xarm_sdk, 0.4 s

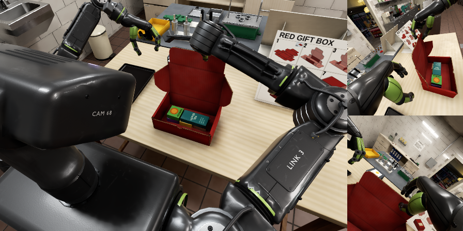R 568 -44 1147, 34 5 -94, 93 14 34, 21, tips 15 28 125, 23 64 125, 6 65 126, -10 40 66, -22 39 59. L 564 188 1116, -20 -25 -95, -63 77 -7, 51, tips 15 -13 124, 23 -80 125, 6 -80 125, -10 -40 66, -22 -39 59. Base. Camera -20 -199 1549, 57 29 -77, 40 -92 -5
right.set_servo_cartesian([568.1, -44.2, 1147.1, 160.2, 0.2, 98.4])
right.set_gripper_position(187)
right.move_thumb(14.9, 28.5, 124.6)
right.move_index(23.4, 64.3, 125.5)
right.move_middle(6.1, 64.9, 125.7)
right.move_ring(-9.6, 40.2, 66.3)
right.move_little(-21.6, 39.2, 59.5)
left.set_servo_cartesian([564.5, 188.1, 1115.7, -175.5, -18.1, -142.2])
left.set_gripper_position(455)
left.move_thumb(15.4, -13.3, 124.3)
left.move_index(23.2, -79.7, 125.0)
left.move_middle(6.1, -79.7, 125.3)
left.move_ring(-9.9, -40.1, 66.0)
left.move_little(-21.6, -39.3, 59.4)
base.move(0.0, 0.0, 0.0)

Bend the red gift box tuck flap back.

right.set_servo_cartesian([569.1, -45.7, 1134.5, 160.3, 0.2, 98.0])
right.set_gripper_position(176)
right.move_thumb(14.9, 29.4, 124.8)
right.move_index(23.4, 64.2, 125.6)
right.move_middle(6.2, 64.2, 124.9)
right.move_ring(-9.6, 40.1, 66.6)
right.move_little(-21.4, 39.4, 58.7)
left.set_servo_cartesian([564.5, 188.2, 1115.7, -175.5, -18.1, -142.2])
left.set_gripper_position(452)
left.move_thumb(15.3, -14.0, 124.0)
left.move_index(23.2, -79.8, 125.0)
left.move_middle(6.1, -79.8, 125.3)
left.move_ring(-10.0, -39.8, 65.3)
left.move_little(-21.4, -39.3, 59.4)
base.move(-0.1, -0.2, 0.0)
